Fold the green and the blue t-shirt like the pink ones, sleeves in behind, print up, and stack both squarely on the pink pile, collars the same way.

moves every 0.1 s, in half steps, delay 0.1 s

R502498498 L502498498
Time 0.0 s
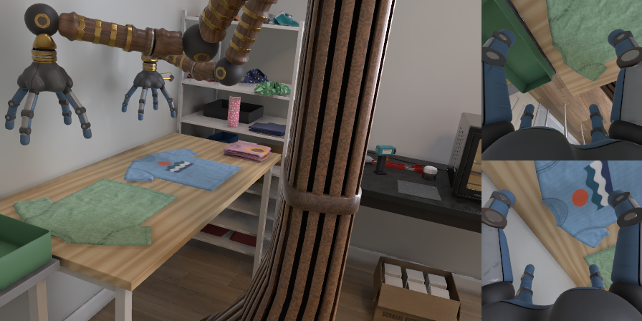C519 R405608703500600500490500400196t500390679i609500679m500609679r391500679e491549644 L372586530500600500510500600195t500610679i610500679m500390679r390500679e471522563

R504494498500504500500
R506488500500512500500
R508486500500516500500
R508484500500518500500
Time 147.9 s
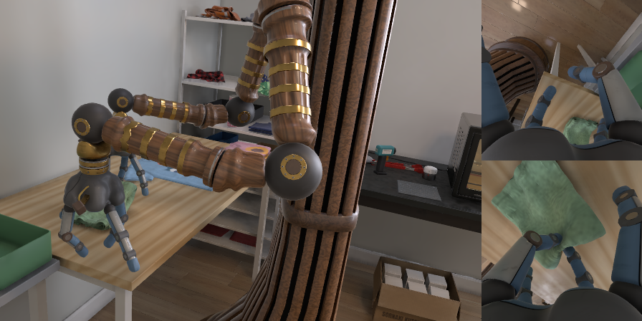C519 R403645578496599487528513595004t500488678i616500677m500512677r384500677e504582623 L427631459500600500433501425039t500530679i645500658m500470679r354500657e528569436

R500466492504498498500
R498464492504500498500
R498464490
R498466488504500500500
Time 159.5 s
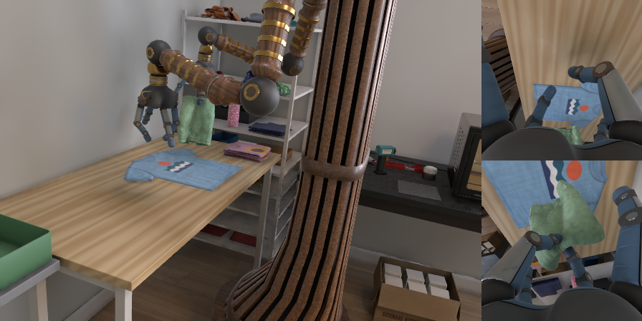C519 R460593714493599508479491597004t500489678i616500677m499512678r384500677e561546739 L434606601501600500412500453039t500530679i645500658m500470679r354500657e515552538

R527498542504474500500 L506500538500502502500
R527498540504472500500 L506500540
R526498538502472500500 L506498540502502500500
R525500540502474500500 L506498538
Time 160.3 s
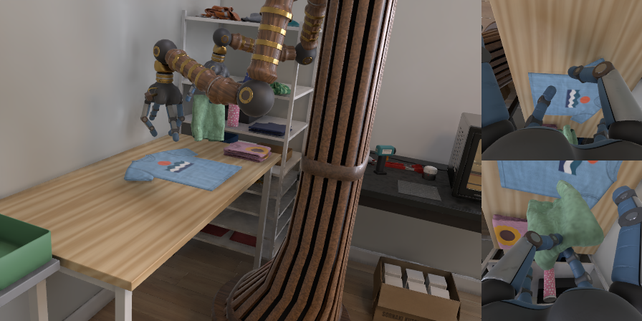C519 R470593731488599509443485581004t500489678i616500677m497512678r384500677e577534758 L436606619500600500411500455039t500530679i645500658m500470679r354500657e513556551

R502500498500500500500 L500500488500498500500
hold
R502498498
hold
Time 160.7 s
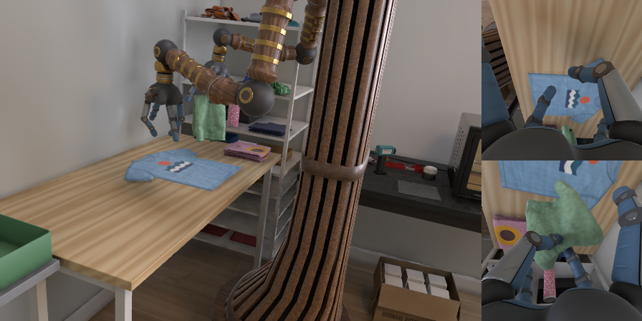C519 R470593731488599509443485581004t500489678i616500677m497512678r384500677e577533758 L436606618500600500411500455039t500530679i645500658m500470679r354500657e513556551

L502498500
hold
hold
hold
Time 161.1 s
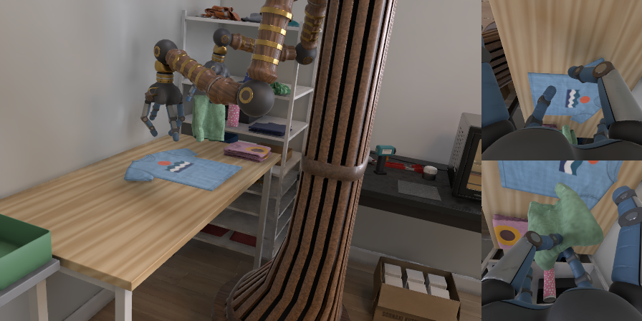C519 R470593731488599509443485581004t500489678i616500677m497512678r384500677e577533758 L436606618500600500411500455039t500530679i645500658m500470679r354500657e513556552

hold
hold
hold
hold
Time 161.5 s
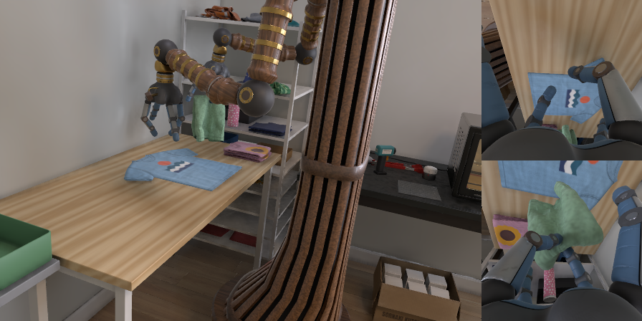C519 R470593731488599509443485581004t500489678i616500677m497512678r384500677e577533758 L436606618500600500411500455039t500530679i645500658m500470679r354500657e513556552

hold
hold
hold
hold
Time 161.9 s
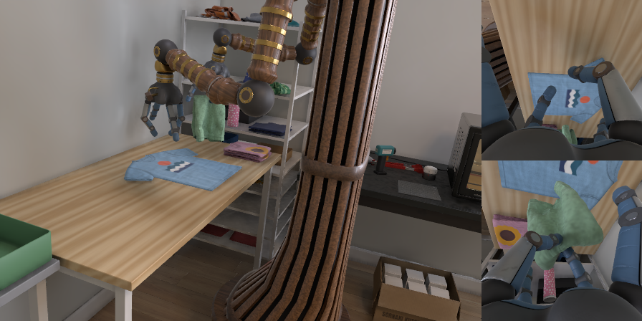C519 R470593731488599509443485581004t500489678i616500677m497512678r384500677e577533758 L436606618500600500411500455039t500530679i645500658m500470679r354500657e513556552

hold
hold
hold
hold
hold
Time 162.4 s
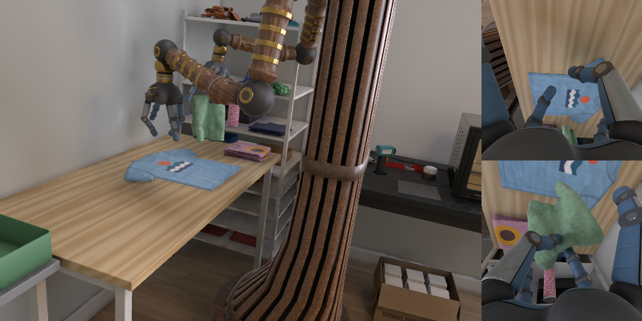C519 R470593731488599509443485581004t500489678i616500677m497512678r384500677e577533758 L436606618500600500411500455039t500530679i645500658m500470679r354500657e513556552

hold
R502498500
L502498500 B500501500
R504498504 L504498502 B500502500
R504498504 L506500504 B500503500
R504498506 L506500506 B500504500
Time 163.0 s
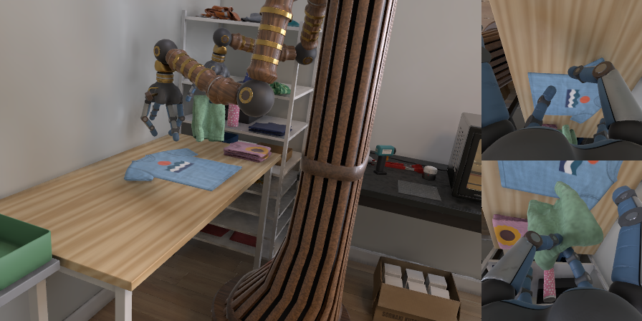C519 R470593732488599509443485581004t500489678i616500677m497512678r384500677e577533758 L436606618500600500411500455039t500530679i645500658m500470679r354500657e513556552

R506498508 L506498508 B500506500
R508498510 L506498510 B500507500
R508498510 L506500512 B500508500
R508498514 L508500512 B500509500
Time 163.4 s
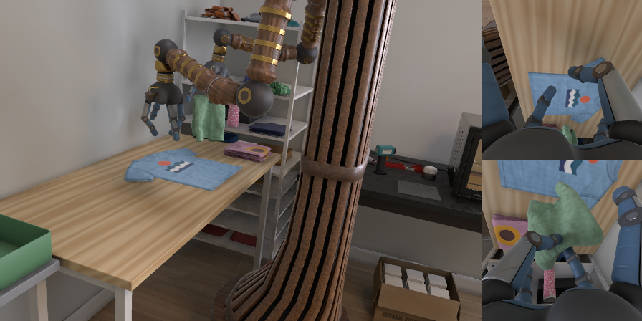C519 R470593732488599509443485581004t500489678i616500677m497512678r384500677e578533757 L436606619500600500411500455039t500530679i645500658m500470679r354500657e512557551

R508498516 L510500514 B500510500
R510498518 L510500518 B500511500
R510498518 L510500520 B500512500
R510498520 L510498520 B500513500
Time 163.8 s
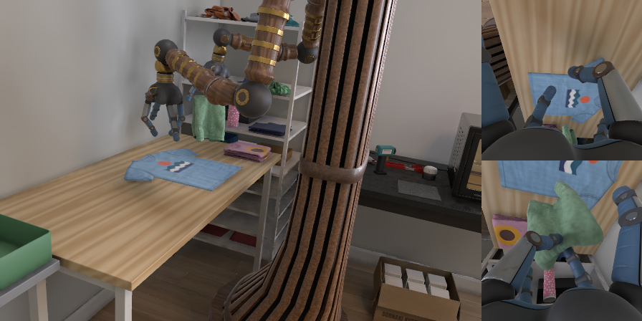C519 R470593732488599509443485581004t500489678i616500677m497512678r384500677e579531754 L436606619500600500411500455039t500530679i645500658m500470679r354500657e511557549

R512498522 L512498520 B500513500
R512496524 L512500522 B500514500
R514496524 L514500526 B500515500
R514498524 L514498526 B500515500
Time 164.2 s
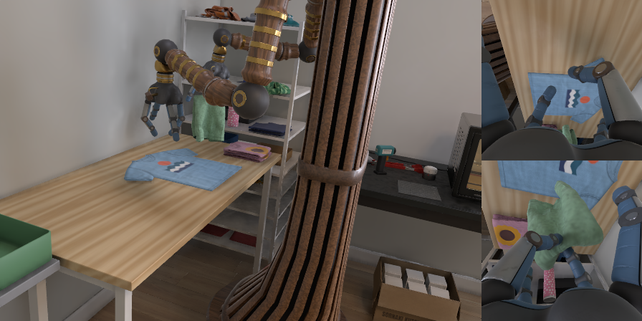C519 R470593732488599509443485581004t500489678i616500677m497512678r384500677e580530749 L436606618500600500411500455039t500530679i645500658m500470679r354500657e509558548

R512498524 L514498524 B500515500
R512498526 L514498526 B500516500
R514498528 L514500528 B500517500
R514498528 L512500526 B500517500
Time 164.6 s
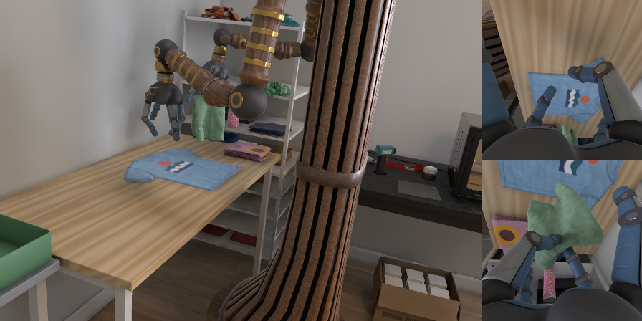C519 R470593732488599509443485581004t500489678i616500677m497512678r384500677e581528744 L436606619500600500411500455039t500530679i645500658m500470679r354500657e507558546

R514496526e512484512 L514500526 B500517500
R514496526 L514498528 B500516500
R514498528 L514498528 B500516500
R514500530 L516498528 B500516500
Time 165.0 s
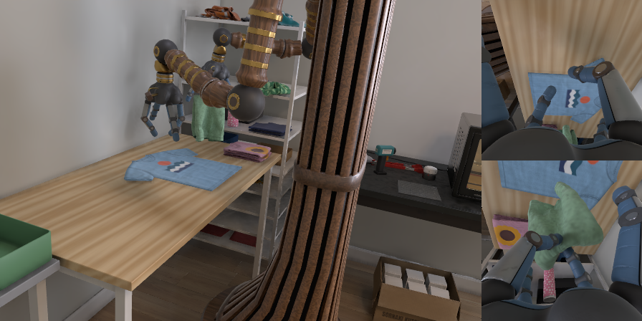C519 R470593731488599509443485581004t500489678i616500677m497512678r384500677e582525739 L436606618500600500411500455039t500530679i645500658m500470679r354500657e506559545

R514498528 L514500526 B500516499
R514496524 L512500526 B500516500
R512496524 L514498526 B500516500
R512498524 L512498522 B500515500
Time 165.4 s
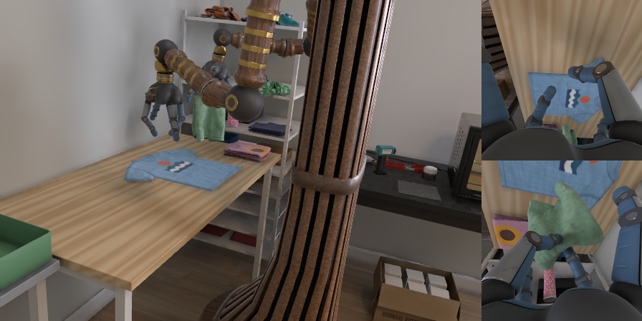C519 R471593732488599509443485581004t500489678i616500677m497512678r384500677e583523734 L436606619500600500411500455039t500530679i645500658m500470679r354500657e505559544

R512498522 L512498522 B500514500
R512498522 L512498524 B500514500
R512498522 L512500522 B500513500
R510498520 L510500518 B500512500
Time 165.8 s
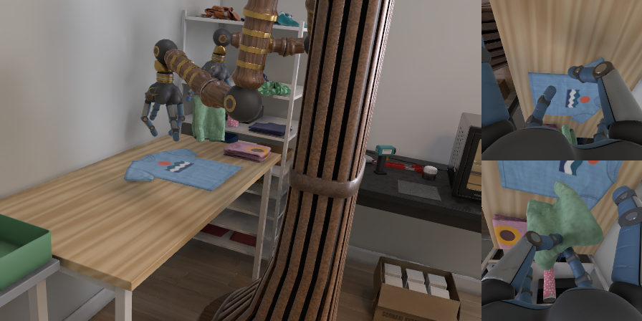C519 R470593732488599509443486581004t500489678i616500677m497512678r384500677e583521728 L436606618500600500411500455039t500530679i645500658m500470679r354500657e504559543

R510496516 L510498516 B500511500
R508496514 L510498516 B500510500
R508498514e504490508 L508500514 B500509500
R508498512 L508500512 B500508500
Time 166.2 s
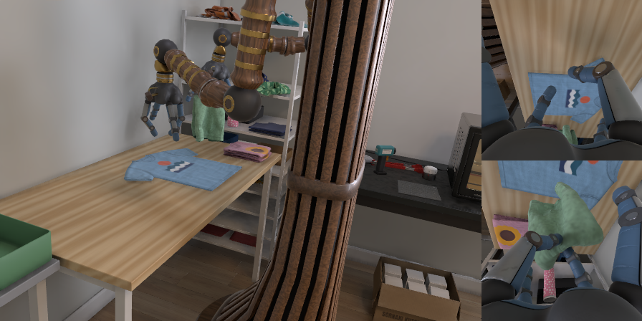C519 R470593731488599509443485581004t500489678i616500677m497512678r384500677e583520724 L436606618500600499411500455039t500530679i645500658m500470679r354500657e503559542

R508498510 L508498510 B500507500
R506498508 L506498508 B500506500
R504498506 L504498504 B500505500
R504496504 L504500502 B500503500
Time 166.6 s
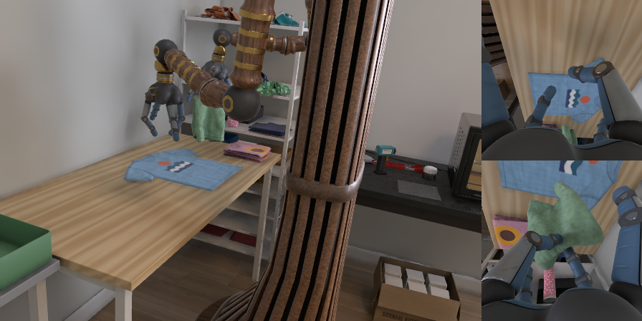C519 R470593731488599509443485581004t500489678i616500677m497512678r384500677e583519722 L436606618500600500411500455039t500530679i645500658m500470679r354500657e503559542

L502500502 B500502500
hold
L502498498
hold
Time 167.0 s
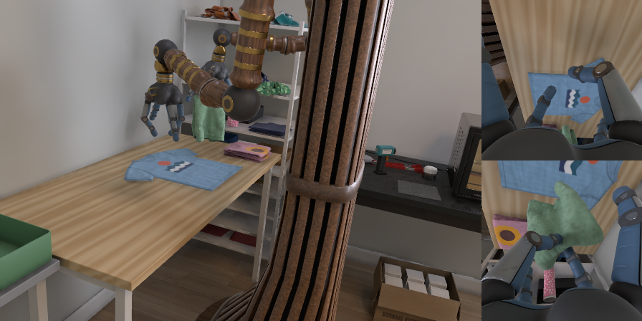C519 R470593731488599509443485581004t500489678i616500677m497512678r384500677e583518721 L436606618500600500411500455039t500530679i645500658m500470679r354500657e503558542

hold
hold
hold
hold
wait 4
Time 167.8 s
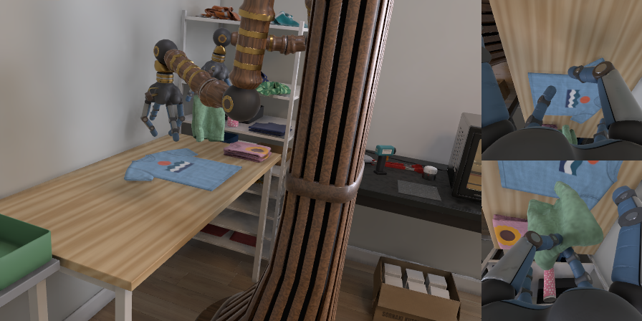C519 R470593731488599509443485581004t500489678i616500677m497512678r384500677e583518721 L436606618500600500411500455039t500530679i645500658m500470679r354500657e503558541

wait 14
Rt500521486
hold
hold
hold
R504498506502494500500
R508500514502488500500
R510500518502486500500
R510500522504486502500
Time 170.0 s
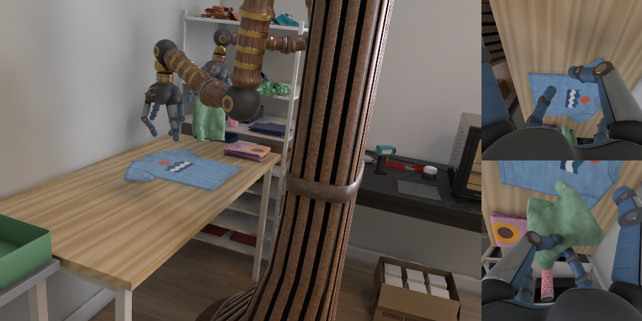C519 R471593733488599510441485579003t500489678i616500677m497512678r384500677e584517722 L436606618500600500411500455039t500530679i645500658m500470679r354500657e503558541

R510502524504484502500
R510502524504482502500
R512500526504480500500
R512500526504480500500
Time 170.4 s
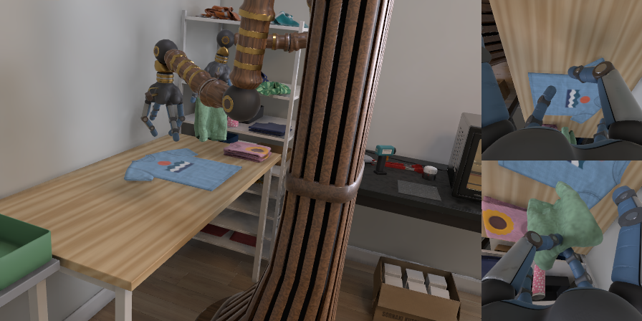C519 R473595739485598510430482570003t500490677i616500677m496512678r384500677e586513724 L436606618500600500411500455039t500530679i645500658m500470679r354500657e503558541

R512502528504480502500
R512502530504478502500
R512502528504478500500
R514502530504478500500e506472516
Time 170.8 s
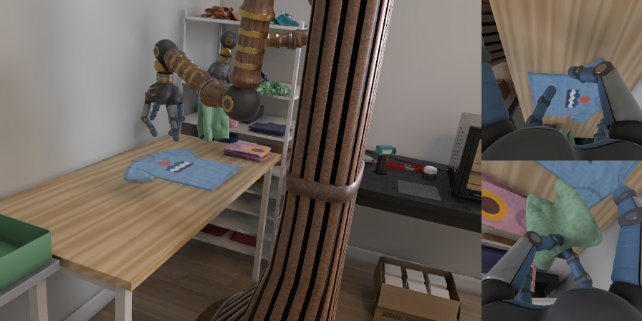C519 R475595746483598510420480557003t500490677i616500677m496512678r384500677e589509726 L436606618500600500411500455039t500530679i645500658m500470679r354500657e503558541

R514500530506478502500e508472514
R512500530506478502500
R514502530504478502500
R512502528504478502500
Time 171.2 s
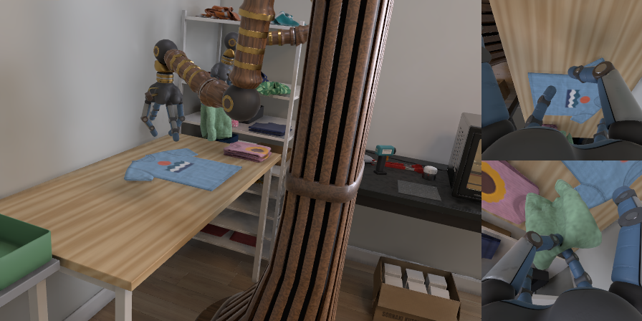C519 R477596753481598511412478542003t500490677i616500677m495512678r384500677e591503729 L436606618500600500411500455039t500530679i645500658m500470679r354500657e503558541

R512500528504480500500
R512502526504480500500
R512502526504480502500
R512500526504482502500
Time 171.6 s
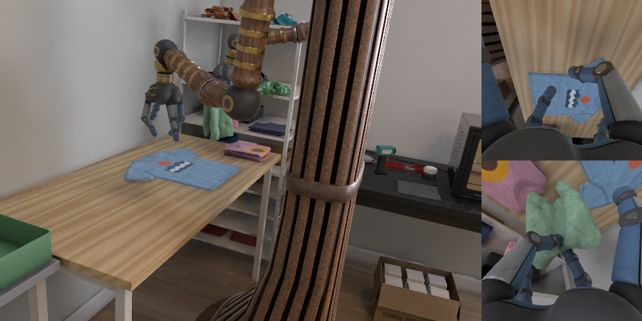C519 R480597760479597510406477526003t500490677i616500677m494512678r384500677e592499731 L436606618500600500411500455039t500530679i645500658m500470679r354500657e503558541

R510500524504484500500
R510500520504484500500
R508498518504486500500
R508498516504488502500
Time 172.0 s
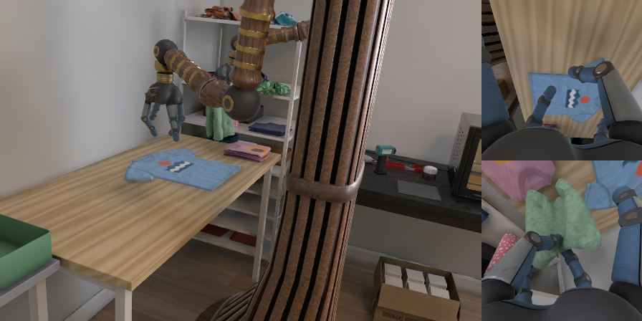C519 R482598766477597510404476512003t500490677i616500677m494512678r384500677e593496733 L436606618500600500411500455039t500530679i645500658m500470679r354500657e503558541

R504498508
R502498500500498500500
hold
hold
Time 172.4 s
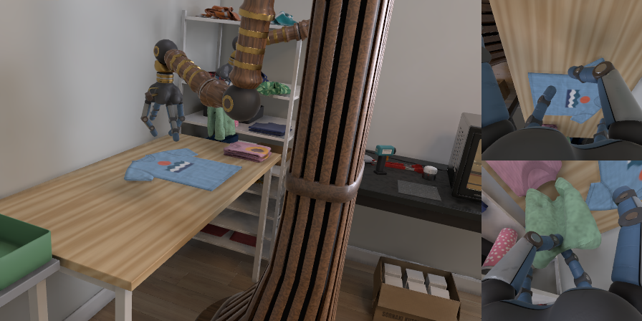C519 R482599769476597509403475506002t500490677i616500677m494512678r384500677e593495733 L436606618500600500411500455039t500530679i645500658m500470679r354500657e503558541

hold
hold
hold
R500496494
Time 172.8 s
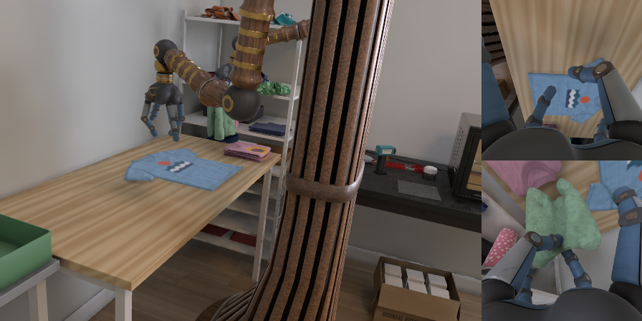C519 R482599769476597509403475506002t500490677i616500677m494512678r384500677e593495733 L436606618500600500411500455039t500530679i645500658m500470679r354500657e503558541

hold
R502498494
R502498496
hold
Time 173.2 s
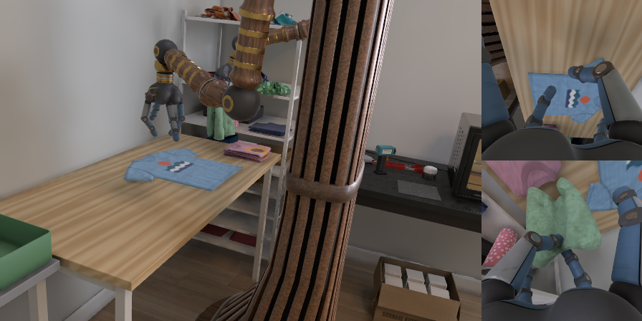C519 R482598768476597509403475507002t500490677i616500677m494512678r384500677e593495733 L436606618500600500411500455039t500530679i645500658m500470679r354500657e503558541

hold
hold
hold
hold
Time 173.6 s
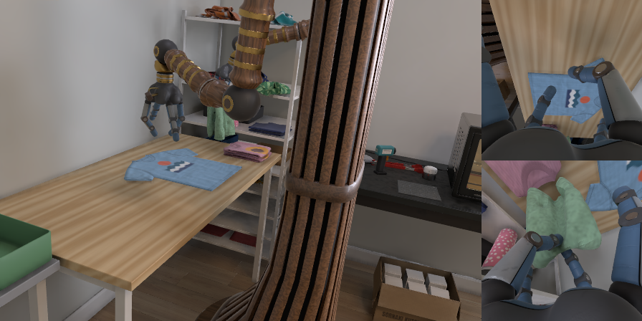C519 R482599768476597509403475507002t500490677i616500677m494512678r384500677e593495733 L436606618500600500411500455039t500530679i645500658m500470679r354500657e503558541

hold
hold
hold
hold
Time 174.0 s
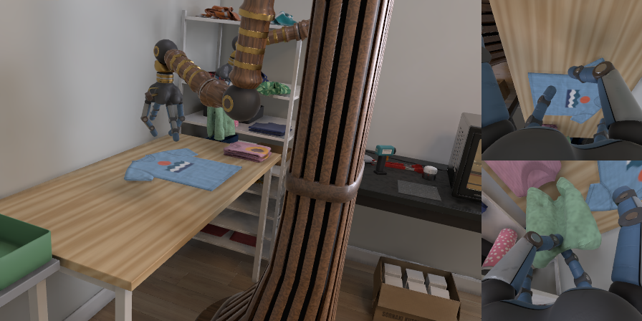C519 R482599768476597509403475507002t500490677i616500677m494512678r384500677e593495733 L436606618500600500411500455039t500530679i645500658m500470679r354500657e503558541

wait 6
R504500496502500504500
R510502498504500508500
R514504498504500510500
R516506498504500512500e528508482
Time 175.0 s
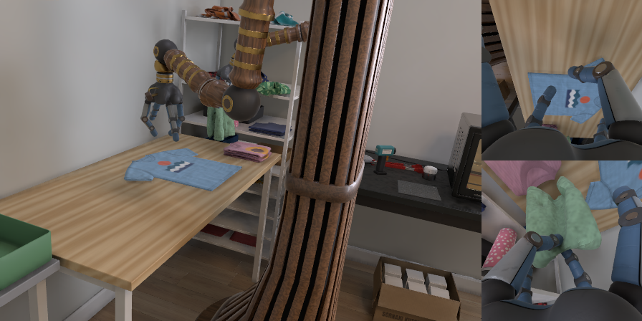C519 R483599768472595511404472506002t500490677i616500677m494512678r384500677e596496731 L436606618500600500411500455039t500530679i645500658m500470679r354500657e503558541

R514508498506500514500e528502484
R516506500506500514500e528498486
R516506500506500514500e528498484
R516506500506500516500e528498484
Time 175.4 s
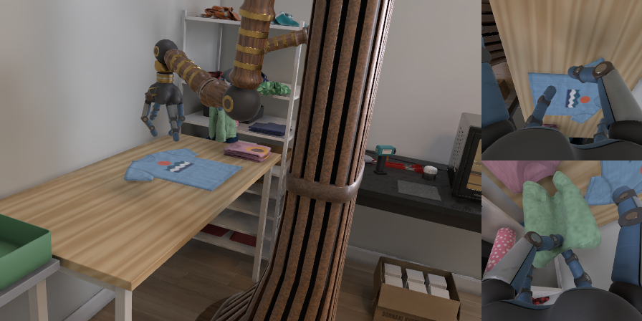C519 R486601769464592514407463505002t500491677i616500677m494512678r384500677e603497728 L436606618500600500411500455039t500530679i645500658m500470679r354500657e503558541

R516508498506500514500e524494488
R516508498506500514500e520488494
R514506498506500514500e516480502
R514506498506500512500e510474508
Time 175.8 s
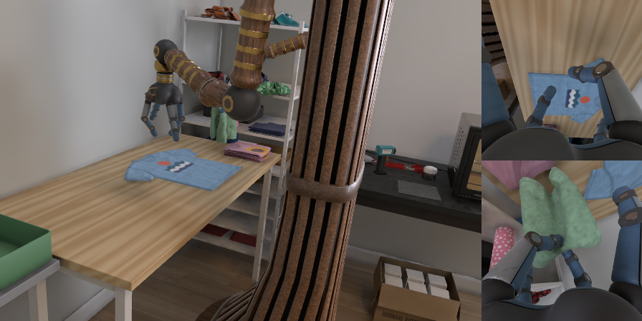C519 R489603769453586518412452503002t500491677i616500677m494513678r384500677e608495725 L436606618500600500411500455039t500530679i645500658m500470679r354500657e503558541

R512504498504500512500e506476508
R510504498504498510500e504482506
R508500498e500488506
R504498496e496494506
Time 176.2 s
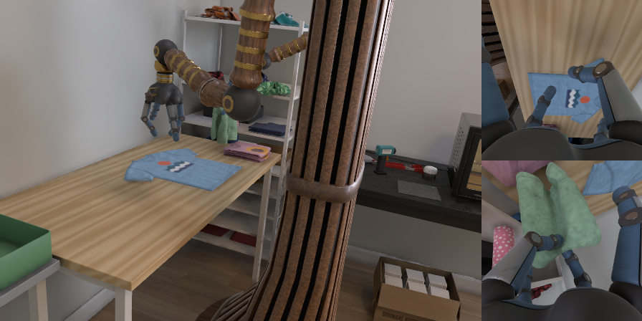C519 R491605770447582521416445501002t500491677i616500677m494513678r384500677e611491725 L436606618500600500411500455039t500530679i645500658m500470679r354500657e503558542

Re496498504
hold
hold
hold
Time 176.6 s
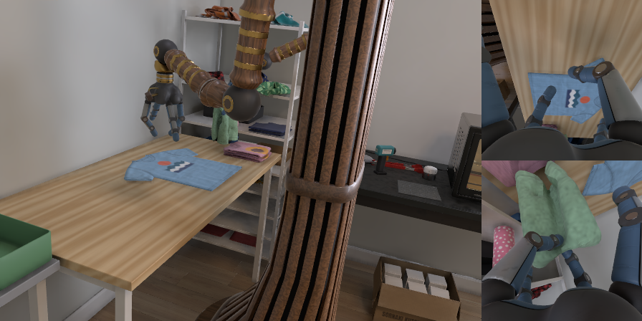C519 R491605770447582520416445501002t500491677i616500677m494513678r384500677e611490726 L436606618500600500411500455039t500530679i645500658m500470679r354500657e503558542

hold
hold
hold
hold
